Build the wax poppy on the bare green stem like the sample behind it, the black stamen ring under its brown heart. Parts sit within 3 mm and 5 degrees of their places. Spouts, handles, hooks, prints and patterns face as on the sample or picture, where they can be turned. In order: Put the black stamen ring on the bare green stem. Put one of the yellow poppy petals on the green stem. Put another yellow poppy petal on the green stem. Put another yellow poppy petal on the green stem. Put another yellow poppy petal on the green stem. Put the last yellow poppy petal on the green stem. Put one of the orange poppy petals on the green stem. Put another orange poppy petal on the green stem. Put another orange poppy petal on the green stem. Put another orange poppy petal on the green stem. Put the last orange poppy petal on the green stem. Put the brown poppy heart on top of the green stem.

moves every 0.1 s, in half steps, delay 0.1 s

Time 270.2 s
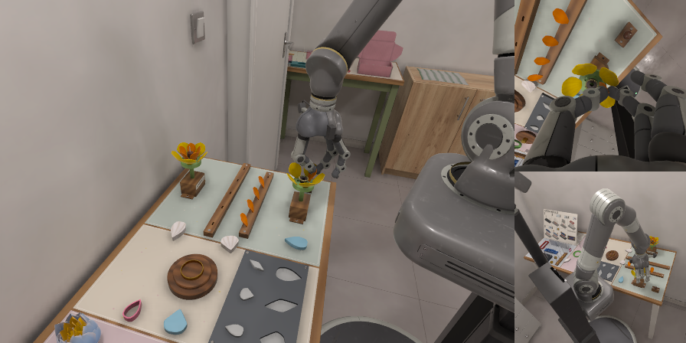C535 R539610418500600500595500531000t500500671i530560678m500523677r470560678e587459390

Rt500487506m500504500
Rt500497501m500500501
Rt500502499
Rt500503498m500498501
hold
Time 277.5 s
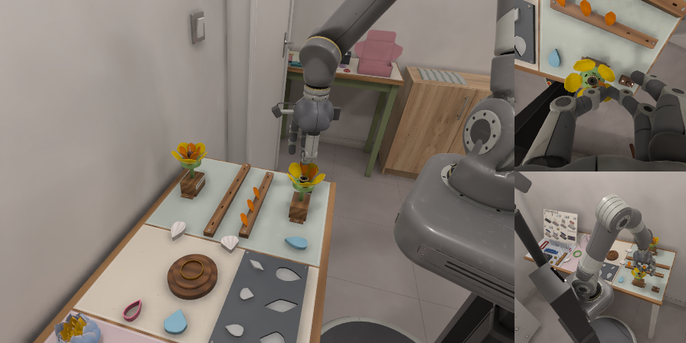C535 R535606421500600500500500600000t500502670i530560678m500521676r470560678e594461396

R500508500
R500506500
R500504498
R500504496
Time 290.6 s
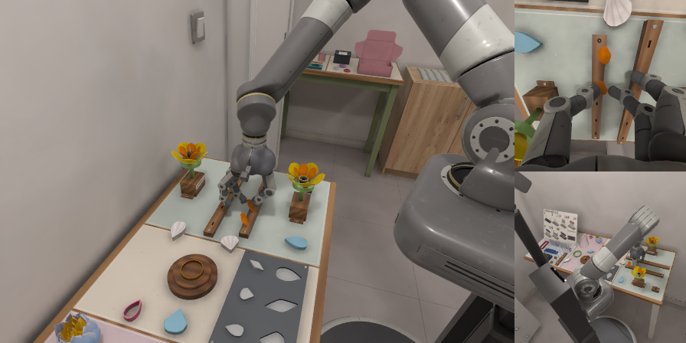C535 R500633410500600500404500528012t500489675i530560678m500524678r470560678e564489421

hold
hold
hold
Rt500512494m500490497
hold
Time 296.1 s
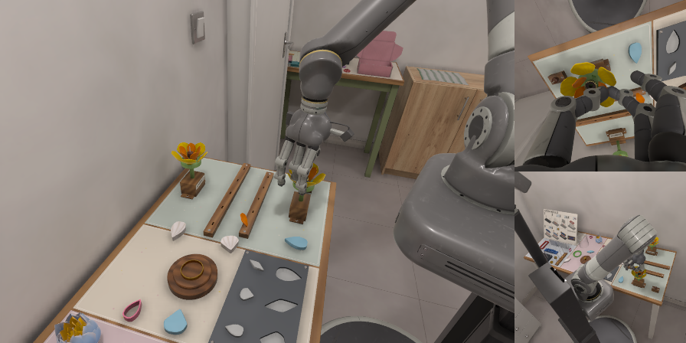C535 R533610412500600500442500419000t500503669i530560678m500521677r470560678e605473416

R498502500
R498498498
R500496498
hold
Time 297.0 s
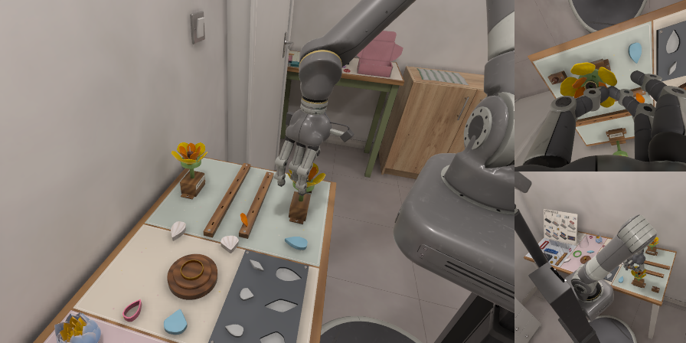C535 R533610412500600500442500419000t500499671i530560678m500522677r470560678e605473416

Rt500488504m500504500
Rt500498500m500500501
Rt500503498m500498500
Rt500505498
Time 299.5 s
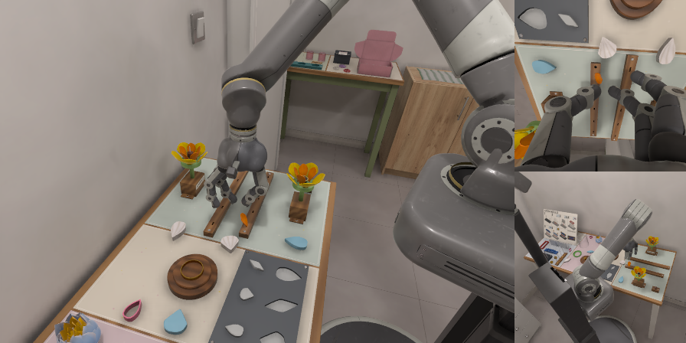C535 R494624397501600500404501527012t500490675i530560678m500525678r470560678e560485415

R512546499500500502500
R510530499
R508518496
R508510498
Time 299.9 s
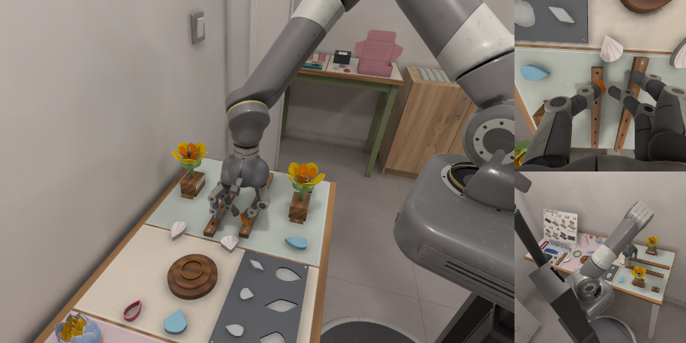C535 R496632396500600500404500528012t500490675i530560678m500525678r470560678e557488416

R504506498
hold
hold
hold
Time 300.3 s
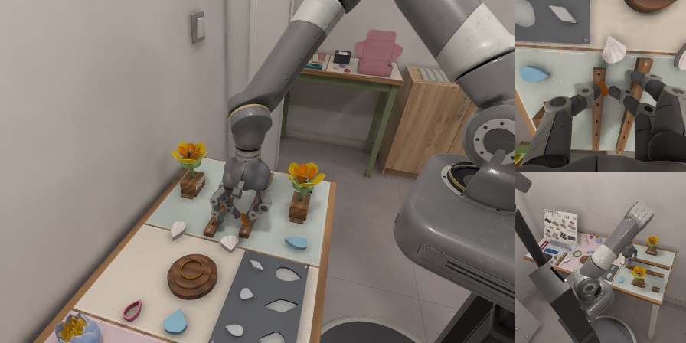C535 R496633396500600500404500528012t500490675i530560678m500525678r470560678e557488416

Rt500512493m500493499
Rm500490497
Rm500490497
Rm500490496
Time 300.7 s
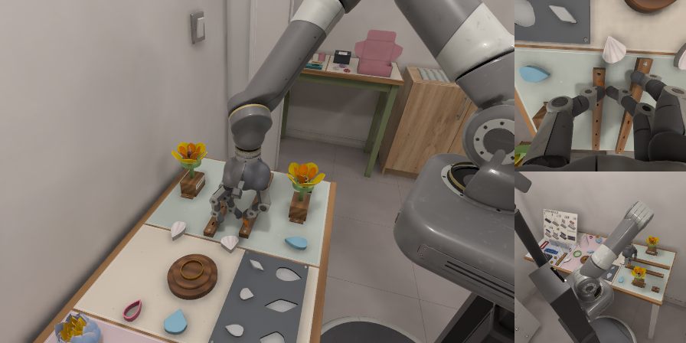C535 R496633396500600500404500527000t500498670i530560678m500519677r470560678e557488416

Rt500505497m500490496
Rt500507497
Rt500508497
Rt500509497
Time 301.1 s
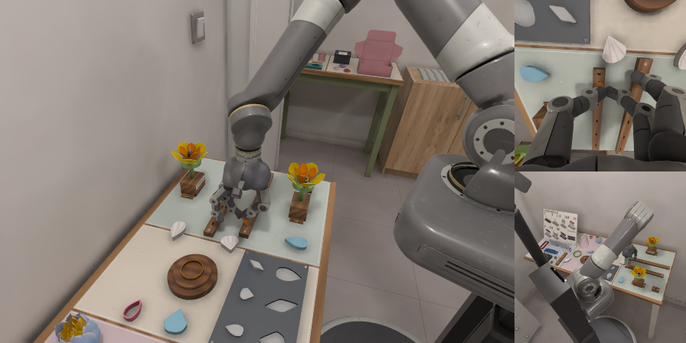C535 R496633396500600500404500527000t500499670i530560678m500518676r470560678e557488416

hold
Rt500508497
hold
hold
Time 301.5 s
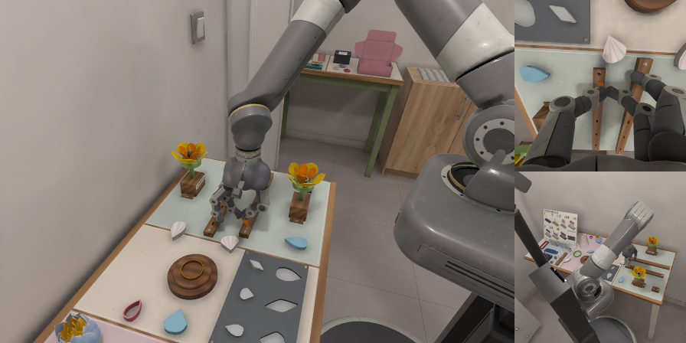C535 R496633396500600500404500527000t500501670i530560678m500520677r470560678e557488416

R500484500
R500466500
R502444500500498500500
R508430504500490500500
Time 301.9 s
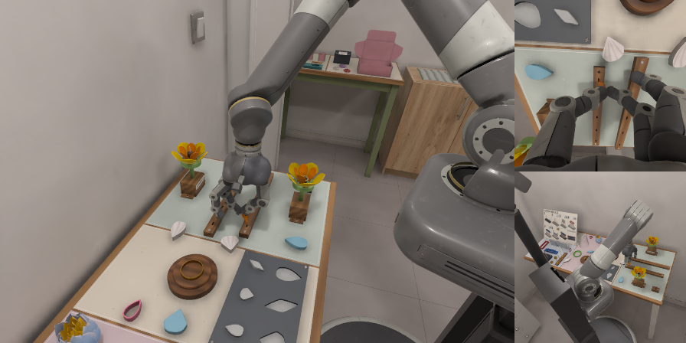C535 R496626396500600500404500527000t500501670i530560678m500520677r470560678e561484414

R527426512500464500500e564460496
R549430519500436498500e582462503
R557438523500424498500e586468503
R557446523498422498500
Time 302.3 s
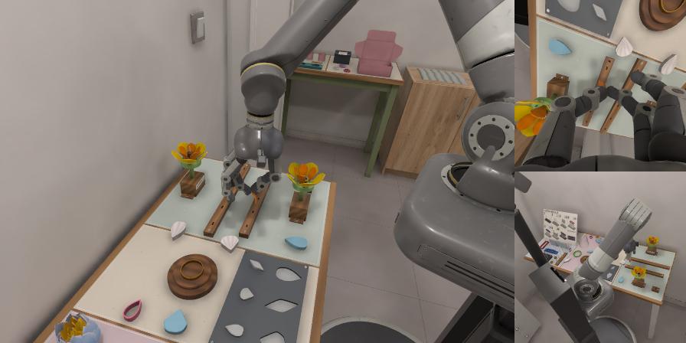C535 R505610400500600501401500486000t500501670i530560678m500520677r470560678e578475413

R555450521498422498500
R555454521500422500500
R555458521500422498500e578486498
R553466521500418498500e574498506
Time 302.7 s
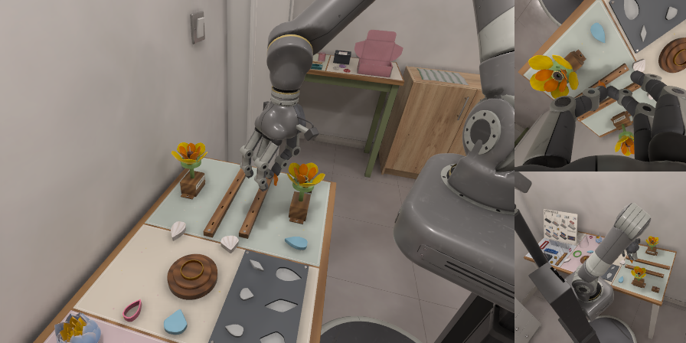C535 R517599404499600500427500432000t500501670i530560678m500520677r470560678e596470412

R551474521500416498500e573512518
R547482519500414498500e569518522
R545490519500412498500
R543496516500412498500
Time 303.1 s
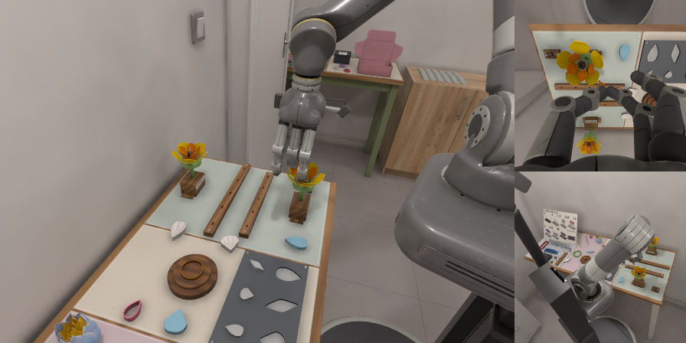C535 R528595408500600500485500401000t500501670i530560678m500520677r470560678e612473415

R541500516500412498500
R539510516500412500500
R537522516500414500500
R525530511500440498500e519526523
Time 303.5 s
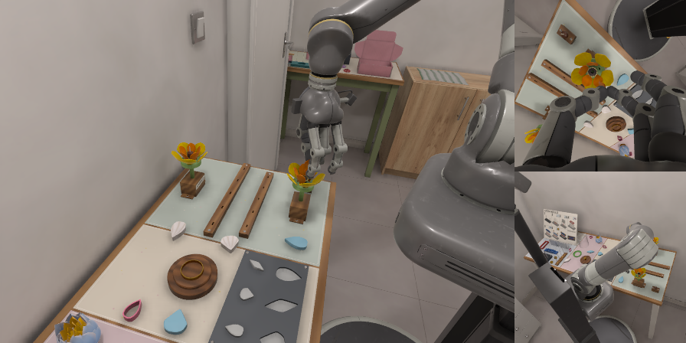C535 R537597412499600500551500414000t500501670i530560678m500520677r470560678e622477418

R512532503500476498500
R500524500
R498514500
R500506500500500500500
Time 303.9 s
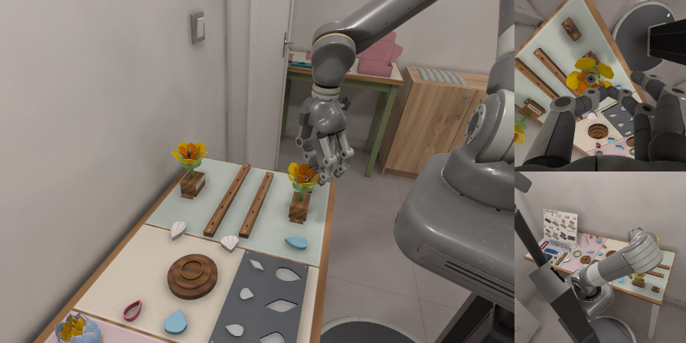C535 R538602412500600500560500420000t500501670i530560678m500520677r470560678e622480421

hold
hold
hold
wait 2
R500506500
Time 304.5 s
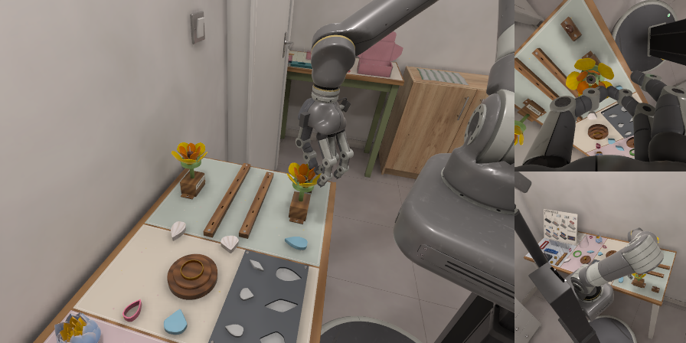C535 R538603412500600500560500420000t500501670i530560678m500520677r470560678e621480421

R500512500
R500516500
R500516500
R500512500
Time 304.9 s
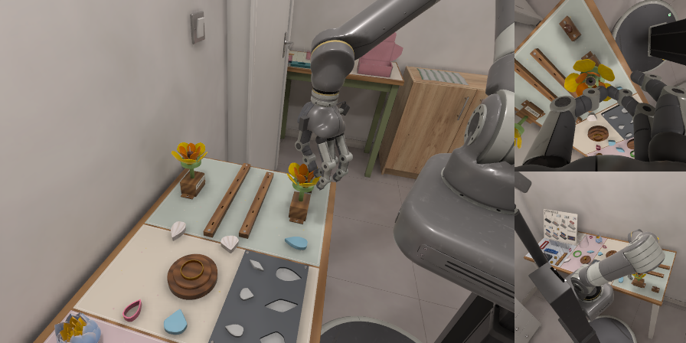C535 R538605413500600500560500420000t500501670i530560678m500520677r470560678e620481422

R500510500
R500508500
R500506500
R500504500
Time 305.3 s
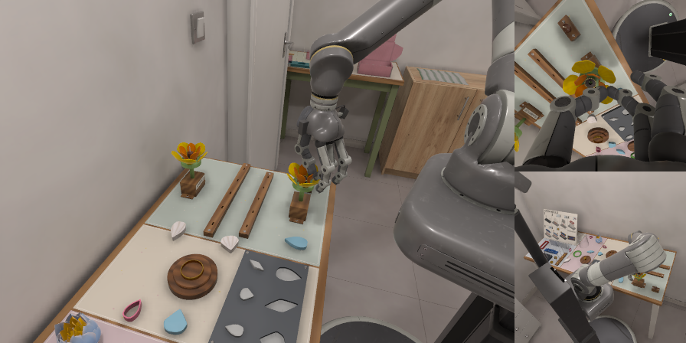C535 R538608413500600500560500420000t500501670i530560678m500520677r470560678e619482424

R498504502
R498504502
R498506502
R500510502
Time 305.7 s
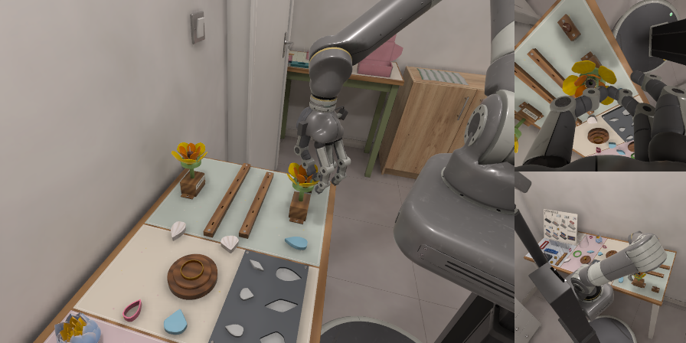C535 R538608413500600500560500420000t500502670i530560678m500520677r470560678e618483424

R500512502
hold
R500506500
R500502500
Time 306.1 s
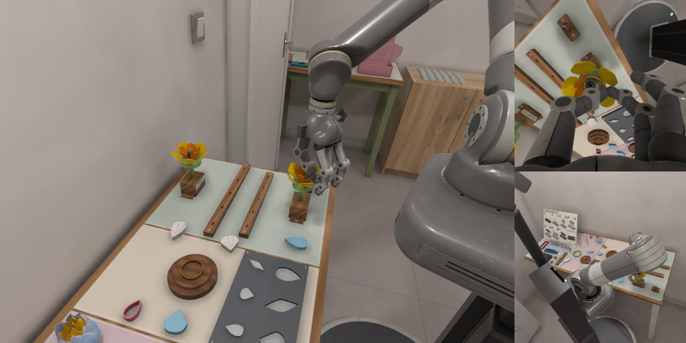C535 R538610413500600500560500420000t500502670i530560678m500521677r470560678e617483425

R500496498
hold
hold
hold
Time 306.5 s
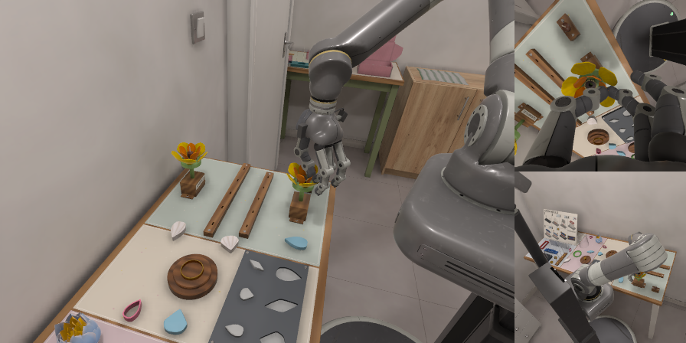C535 R538610413500600500560500420000t500502670i530560678m500521677r470560678e618483425

Rt500487505m500506500
Rt500485506m500505499
Rt500484507
Rt500486504m500503500
Rt500493501m500500501
